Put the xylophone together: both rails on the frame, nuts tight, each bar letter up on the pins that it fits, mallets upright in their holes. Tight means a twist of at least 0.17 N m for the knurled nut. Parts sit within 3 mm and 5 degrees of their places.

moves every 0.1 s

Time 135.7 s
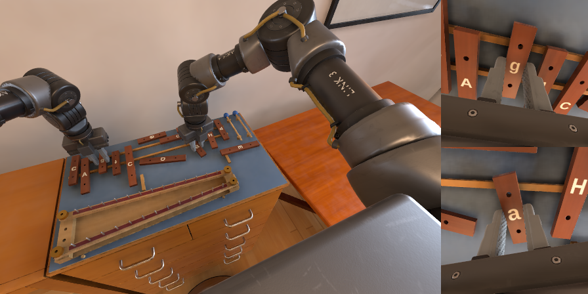C549 R478641364494599509580499560023e533538346 L396640346501600499593500536023e391551289

R514469496499500499500 L511469496
R527461493497500498500 L523462492e497468494
R542466490495500497500 L541468487500499500500e501469496
R551479488494500496500 L556482482500498500500e506476499
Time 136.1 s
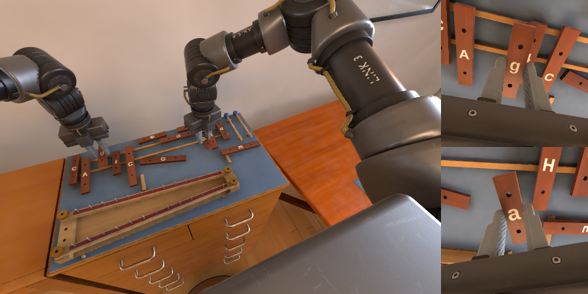C549 R488628362496600506580499561023e543528346 L405628344500600500593500537023e391540287

R544490490494500496500 L565494480500498500500e511485503
R528495494496500497500 L565498480499498500500
R512498498 L564500480499498499500e522495510
R503500499499500499500 L563500480500498499500e527492511
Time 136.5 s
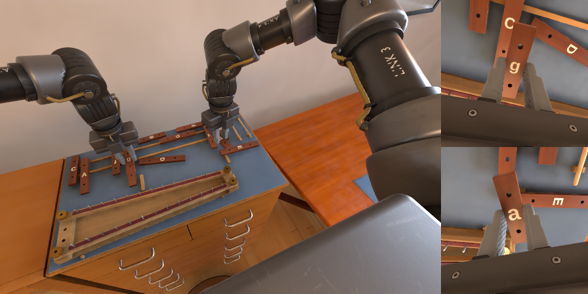C549 R500625358500600500580500561023e552525346 L431626336500600500592500540023e396535289

L563500479500498499500e531494512
L565500479500498500500
L566500479499498500500
L565499480499498500500
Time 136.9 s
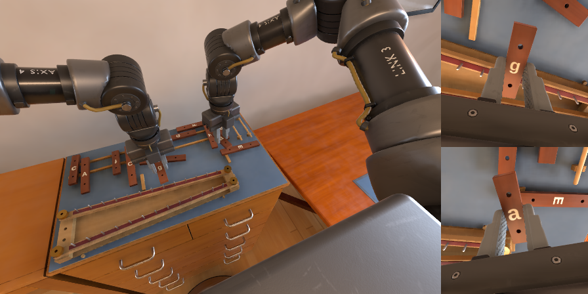C549 R500625358500600500580500561023e553525346 L457625327500600500591500542023e411534295

L560500481500498499500
L552501483500498499500
L536503488
L520506494
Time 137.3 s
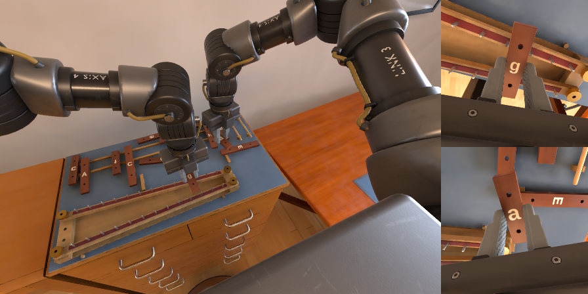C549 R500625358500600500580500561023e552525346 L478626321500600500589500545023e425536298

L508506498
hold
L499500500
hold
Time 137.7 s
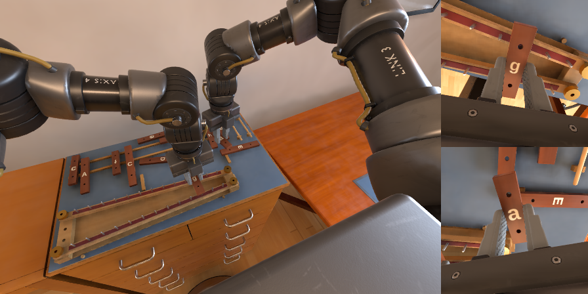C549 R500625358500600499580500561023e553525346 L480627320501600499589500545023e427537299

hold
hold
B500500499
B500500489
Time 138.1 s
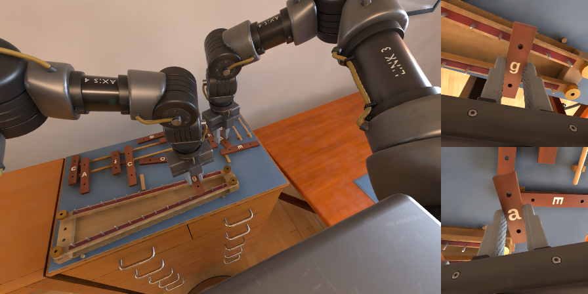C549 R500625358500600500580500561023e553525346 L480627320501600500589500545023e427537299

B500500474
R502499500 B500500463
L503500500500500501500 B500500465
B500500479
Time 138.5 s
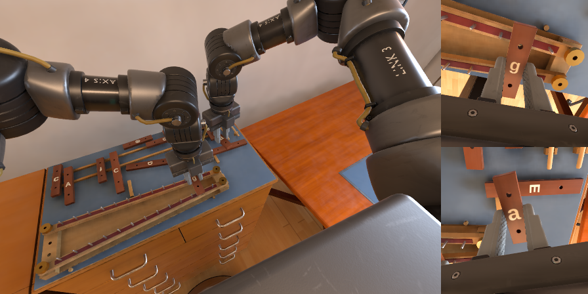C549 R500625358500600500580500560023e553525346 L480627320500600499589500545023e427537299

hold
hold
R495500499
hold
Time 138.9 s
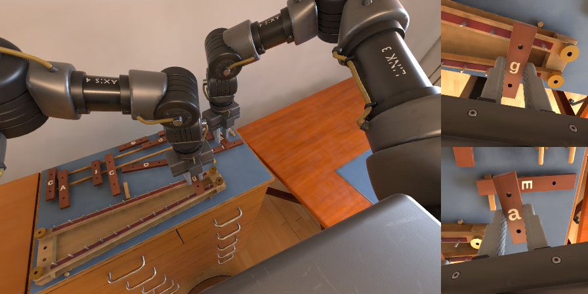C549 R501625358501600500580500561023e554525346 L481627320500600500589500545023e428537299

hold
hold
hold
hold
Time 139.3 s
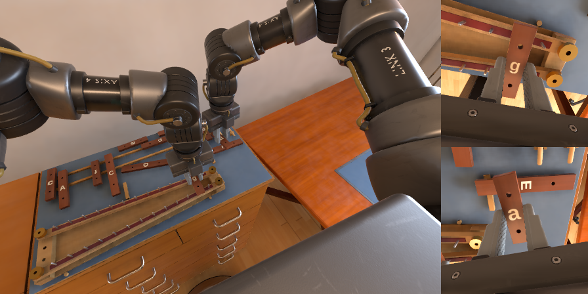C549 R500625358500600499580500561023e552525346 L480627320500600499589500545023e427537299

L498506499e502499500
L498512499501499500500e503498500
L499515499e503503501
L499515499e501506501
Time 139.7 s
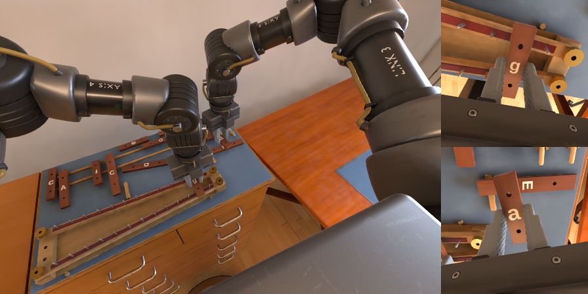C549 R500625358500600500580500561023e553525346 L480631320500600500589500546023e428537299

L499510499
L499503500500500500514
L499500500500500500505
hold
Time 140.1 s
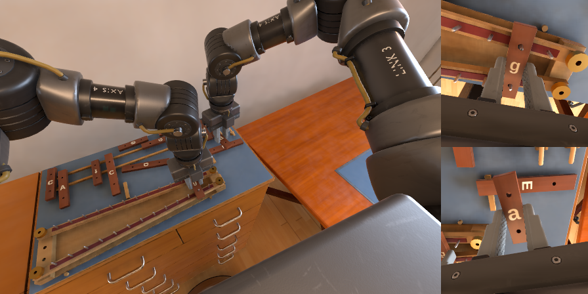C549 R500624358500600500580500561023e553525346 L480633320500600500589499546024e428538299

hold
L500499500
L500493500
L499486501500502500500
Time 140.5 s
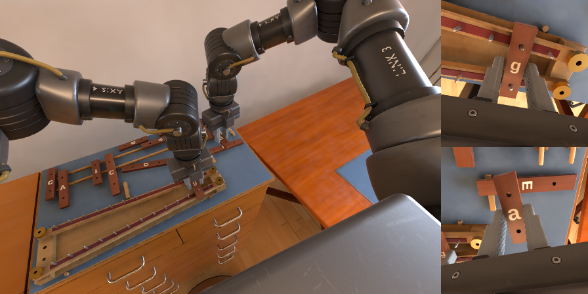C549 R500624358500600500580500561023e553525346 L480633320500600500589500546028e428537299

L491483504500510500500
L482485509500520500505
L469491516500534500500
R499499499 L460497521500545500500
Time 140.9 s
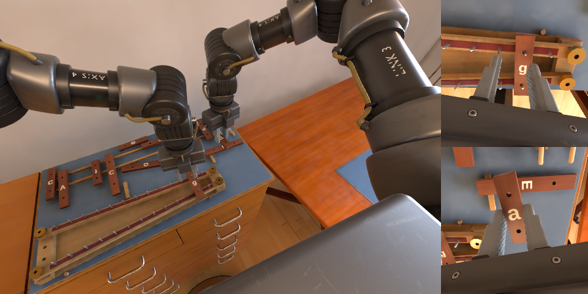C549 R500624359500600500580500561023e552525346 L473627324500600500598500520033e423532297

R498497495500501500500 L453499524500551500500
R495495488500502500500 L453500524500553500500
R489496471500504500500 L453499524501554500500e486486493
R483498454500507500500 L453500523501554500500e490485493
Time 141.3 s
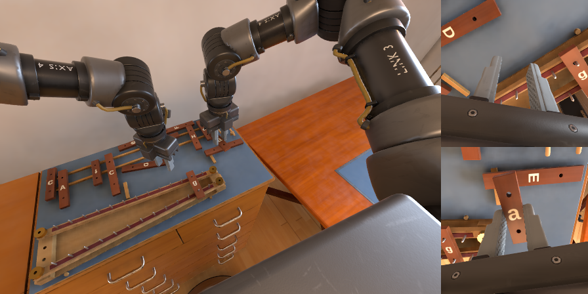C549 R498623353500600500581500558023e552524345 L454627333500600500586499448033e416527294

R479499443500508500500 L455499522501553500500e489493495
R478500440500509500500 L457501521501551500500e484507498
R480503448500508500500 L466509518500540500500e485518501
R485506460500506500500 L475518513500527500500e489524504
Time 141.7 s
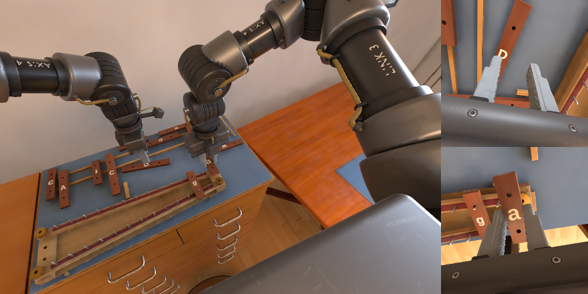C549 R490624331500600501588499548023e541523344 L437628342501600500534500406033e410528293

R491511477 L487522507500514501500e494522504
R497514489499501500500 L496518503
R500511497 L501511500
hold
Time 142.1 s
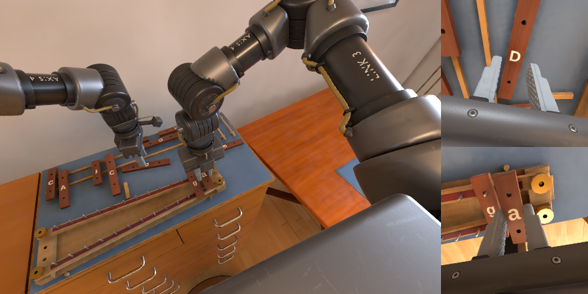C549 R487628324501600500589500546023e535527344 L434636344500600500522500402033e409535294

hold
hold
hold
hold
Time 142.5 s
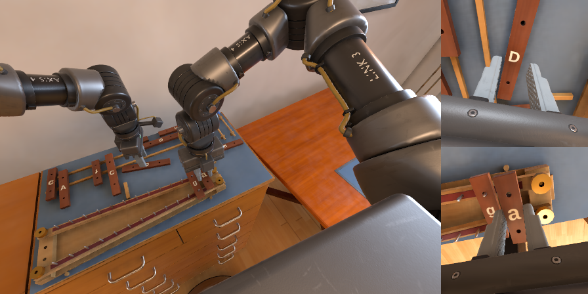C549 R487628324500600500589500546023e536527344 L434636344500600500522500403033e409535295

R502504500500501501500 L500507501
R504507499 L501515501
R503510499 L501520500e497522503
R501510500 L500518500
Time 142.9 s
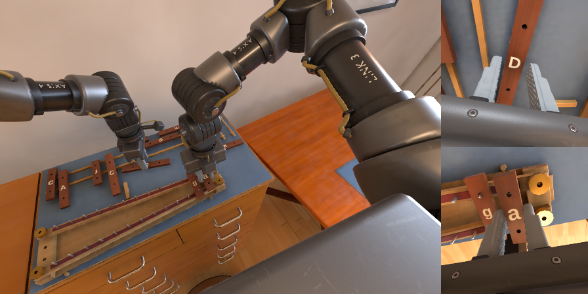C549 R488631324499600500589501545023e536529345 L434641344500600500522500403033e409540296

R500507500 L499512500
R500503500501501500514 L500504500500500500467
R501500500501501500505
R501500500500500500500
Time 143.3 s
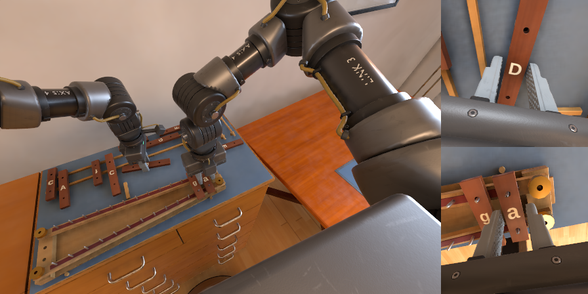C549 R489633324499600501590500544036e536530345 L434644344500600500522500403025e409543296

L500500500
R499500500
hold
R500499500 L500499500
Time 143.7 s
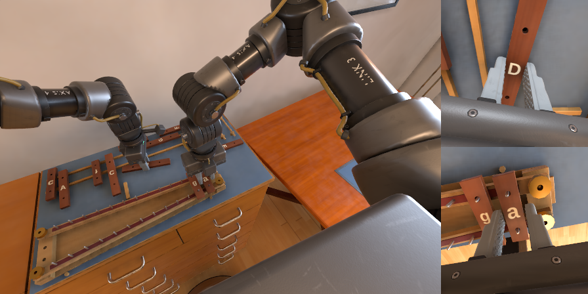C549 R488633324500600500590500544028e536530345 L434644344500600500522500403023e409543296

R499493502 L500492499
R497488508500500500505 L499481497
R492490526500501500500 L494467488
R488496544e502498500 L489459478500496500500
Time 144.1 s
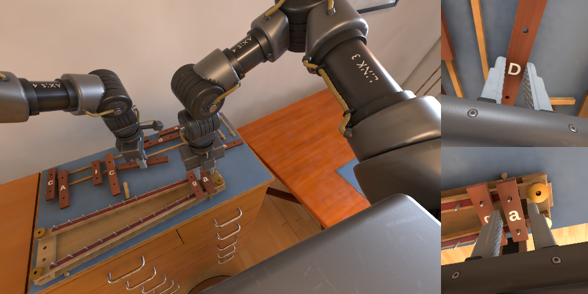C549 R487629328500600500590500544033e537528345 L433637342500600500522500403023e406537294

R484499558500502500500 L485466470500478499500
R481500564500502500500 L482482463499459499500
R480501567500502500500 L476494452499448500500
R481501567501502500500 L472499442499446500500e448502467
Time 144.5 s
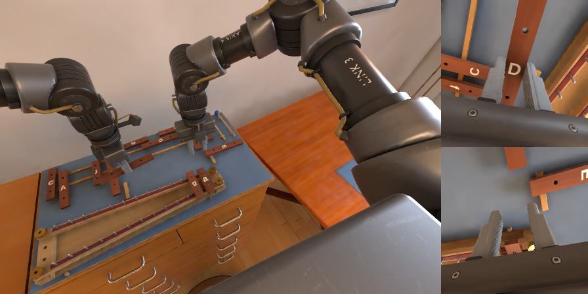C549 R480630353500600499591501542033e534531345 L426627327500600501565500424023e389531285

R482501562501502500500 L470500436499446499500e448503462
R484502554501502500500 L470500434499446499500e450503458
R489508535 L470500435499446500500e455504457
R495513516e489519499 L471501438499448500500e460504456
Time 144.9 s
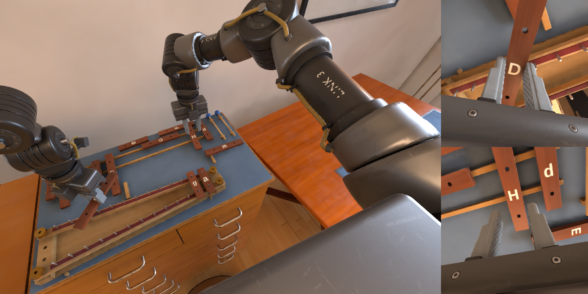C549 R474631375500600499592500539033e522537342 L414627301500600501600500490023e369532268

R500511505 L476500446499455500500e467503459
R501505501 L481500456499464500500e475502465
L488504472499476500500
L494507484499487500500
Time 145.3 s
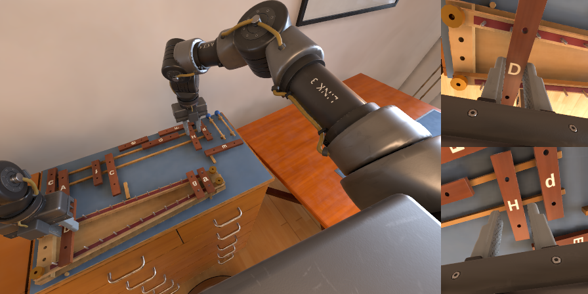C549 R474634376500600500592500539033e521540343 L405628284500600501591499541023e358534254

L498506494
hold
L500500501500500500500
hold
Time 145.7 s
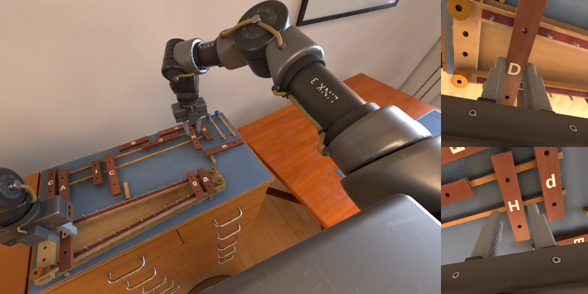C549 R474634376500600500592500539033e522540343 L405629282500600500589500545023e357535253

hold
hold
L500500500
L500502499
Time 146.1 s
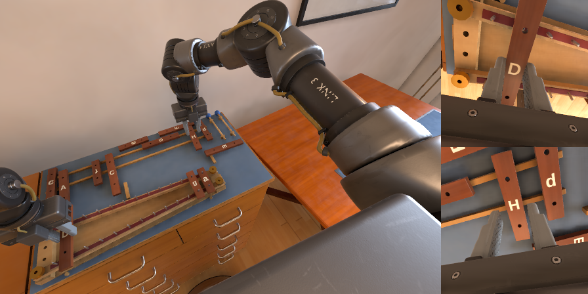C549 R474634376500600500592500539033e522540343 L405629282500600500589500545023e357535253

L500505499
L500506498500499500500
L500506498
L500506499
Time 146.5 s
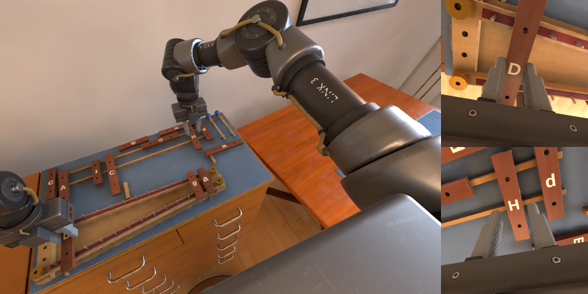C549 R473634376500600500592500539033e522540343 L404631281500600500589500546023e357537253

L500506500
L500505500500500501500
L500505500
L501505500
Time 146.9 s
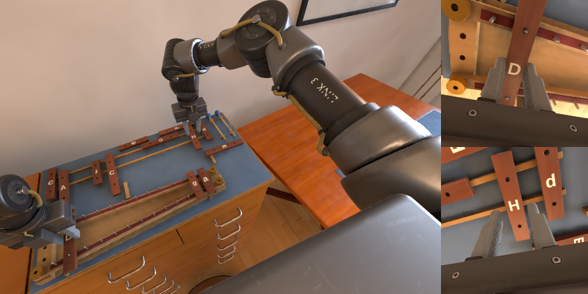C549 R474634376500600500592500539033e522540343 L404634281500600500589500546023e357539254

hold
L500501499
hold
hold
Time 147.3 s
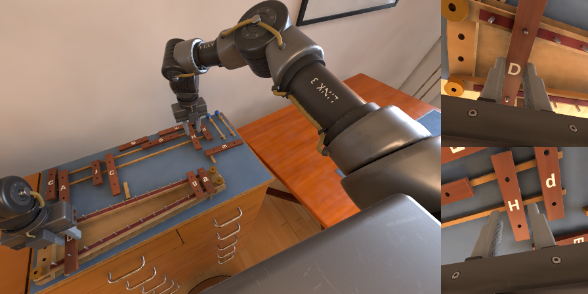C549 R473634376500600500592500539033e522540343 L404635281500600500589500546023e357539254

R500507499
R500515499
R500520499
R500518500
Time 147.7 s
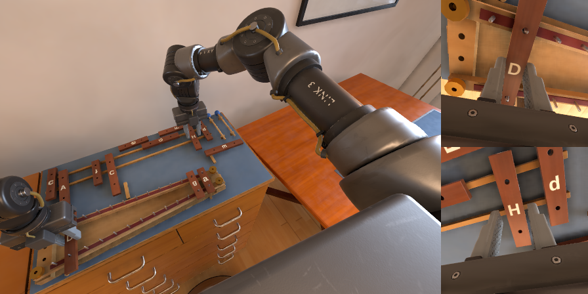C549 R473638376500600500592500539033e521544343 L404635281500600500589500546023e357539255

R500511500
R500504500501500500467 L500500500500500500515
L500500500500500500505
R501500500500500500500
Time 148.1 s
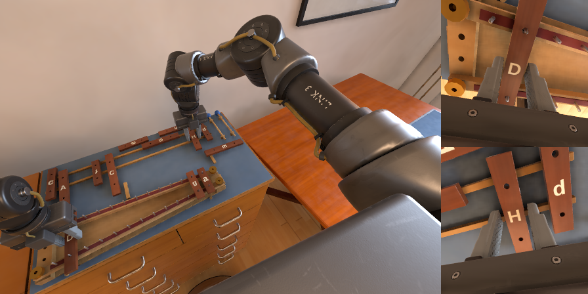C549 R473641376500600501592500539028e521546343 L404635281500600500589500546036e357539255

hold
hold
R500500500
R500499500 L500499500
R500492499 L500493500
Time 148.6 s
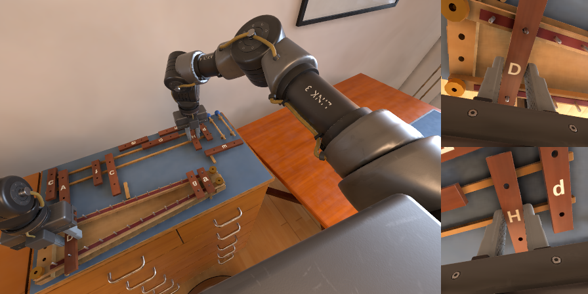C549 R473641376500600500592500539023e521546343 L404635281500600500589500546028e357539254

R499482497 L498485502
R495468486 L490480513500500500504
R489462471 L479480525
R481471454500499500500 L467487537e499491495
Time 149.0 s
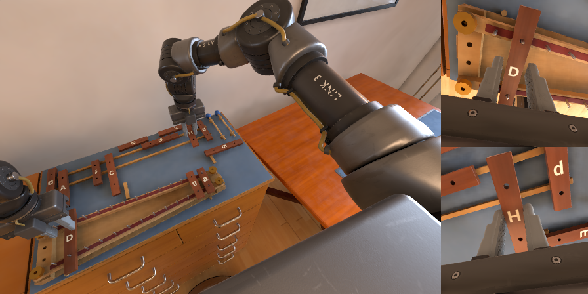C549 R471630370500600501592500539023e522537343 L400628286500600500589500546032e357535252

R476487442499498500500 L460495545e502496502
R473498436499498499500 L457500549e505500509
R472500435 L456501550e509502516
R473500434500498500500 L457501550e512504521
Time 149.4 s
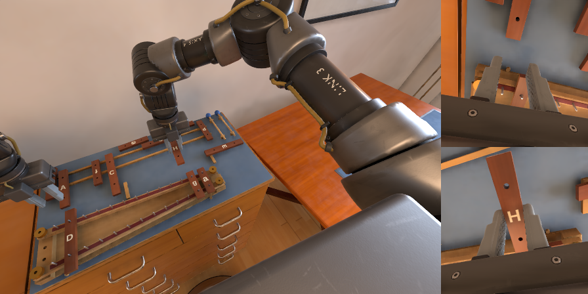C549 R461627346500600501591499541023e517533339 L383626305500600499589500546032e359534255

R473500433 L457500549e516504525
R473500434499498500500 L457500549e523505533
R474500435 L458501549501500500504
R475501438499498500500 L462508545
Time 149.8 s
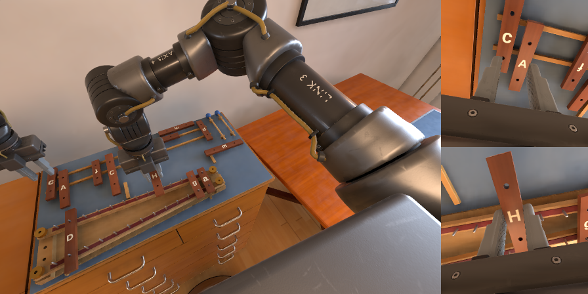C549 R450627319500600500590500544023e504534332 L366626326501600499589499546036e368537268

R477502445 L469514537500500501497
R484504461 L482518522
R492506478 L493517510
R497505491 L499512502501500501500
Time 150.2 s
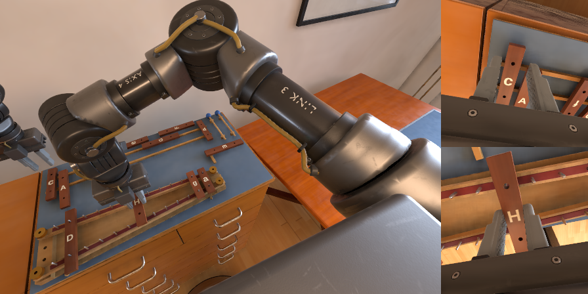C549 R443629302500600500589500545023e495536324 L357633336501600499589500546033e378545280

hold
hold
R501500500
hold
hold
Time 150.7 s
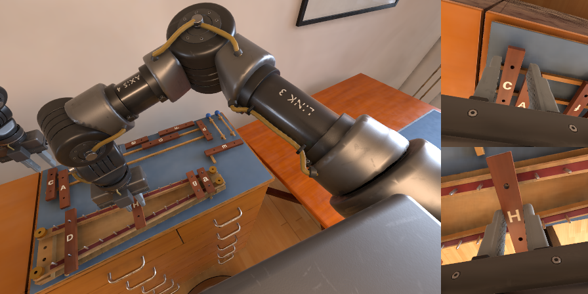C549 R442629301500600500589500545023e494537324 L357634336501600500589500546033e378546279

hold
R501504500500499500500 L501507499
R501510499500498500500 L501514498500501501500
R500513499 L501519498
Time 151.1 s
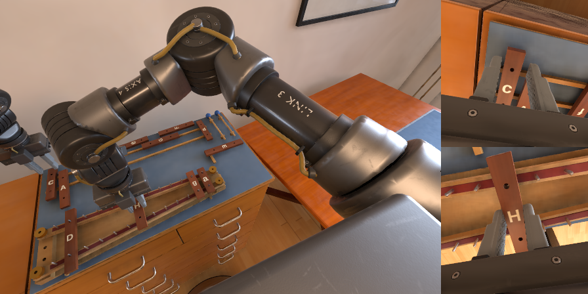C549 R443632301500600500589500546023e494538325 L357637336500600500589500545033e377548279

R500512499 L500517499e498515501
R500508500 L500511499
R500503500500500500515 L500504500500500500467
R500500500500500500505
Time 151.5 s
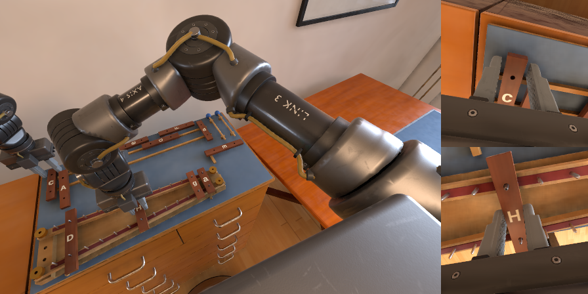C549 R443635301500600500589500546023e493541324 L358642335500600500589500545032e377552280

hold
hold
hold
hold
R501499500 L500498499
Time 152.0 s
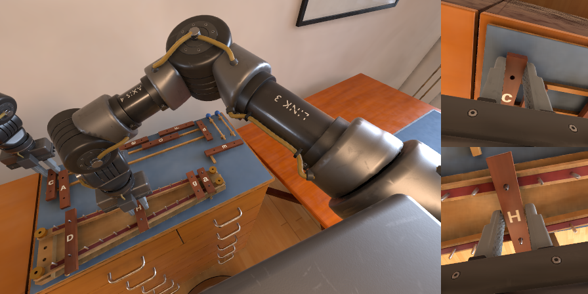C549 R443635301500600500589500546028e493541324 L358642335500600500589500545023e377552280

R501492500 L501492499
R502485504e504485500 L503483499
R509483520500500500504 L512470497
R519486538 L525462494
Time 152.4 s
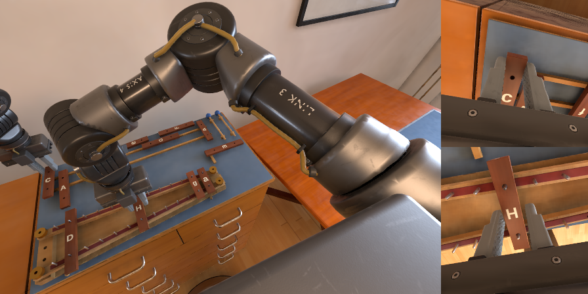C549 R444630304500600500589500546028e496536326 L359635335500600500589500545023e376547278

R527492554 L544469491
R529497560 L559485488
R530500564 L566495486e497487494
R529500563 L567499485e504486500
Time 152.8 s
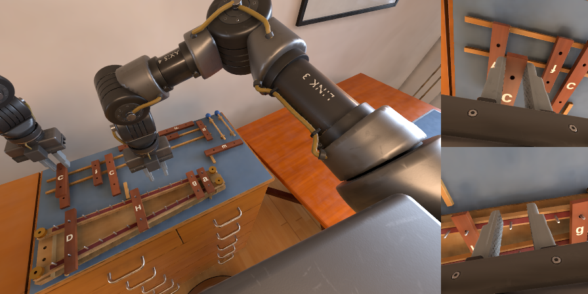C549 R455628327500600500589500546032e510534336 L380627330499600500589501545023e372539273

R529500563 L567500483e508490505
R529499562501500500500 L567500483e511498510
R530499563 L568500484e518492514
R529500562 L567502485e526490519
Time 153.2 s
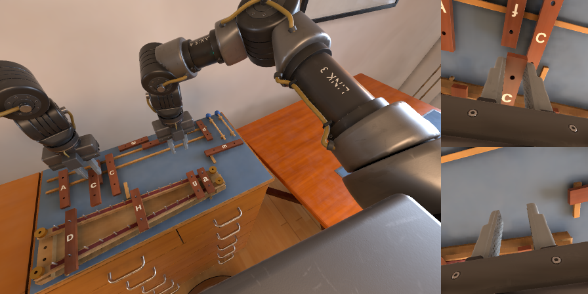C549 R467628353500600500589500546032e523534342 L407627324499600500589500545023e377535277

R529500562 L566501485e528493520
R529500562500500500504 L567501485e530499522
R527502558 L562500485e531501521
R523506551501500500500 L554501487e530501519
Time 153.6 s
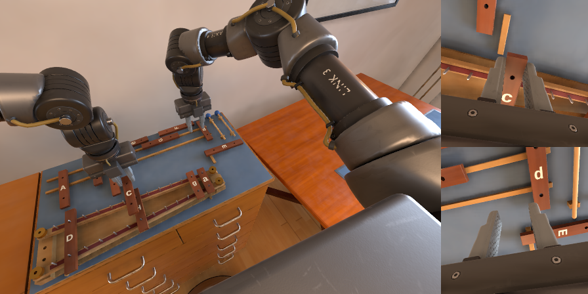C549 R478628378500600499589500546036e526536344 L434627318499600500589501545023e389533285

R515512532501500500497e497522503 L538505490
R506515514e499519503 L522507495
R500513502 L508506498
R498505500
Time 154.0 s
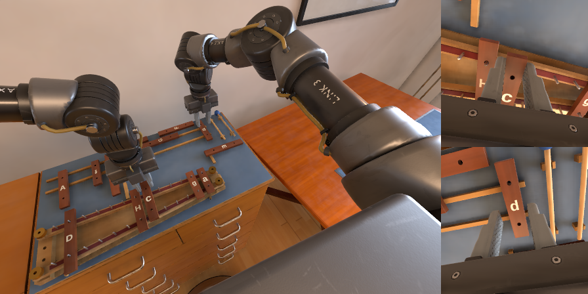C549 R483633387500600500589500546033e525543344 L445629315499600500589501545023e396535289

hold
R500499499
hold
hold
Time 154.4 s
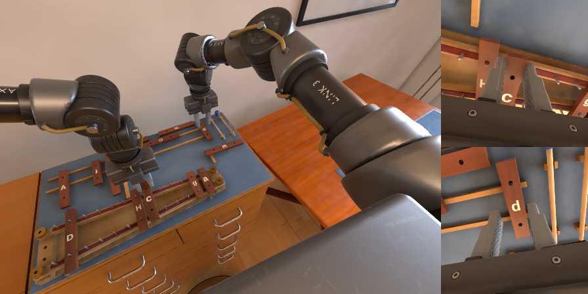C549 R483633387500600500589500546033e525543345 L445629315500600500589500545023e396535289

hold
hold
hold
hold
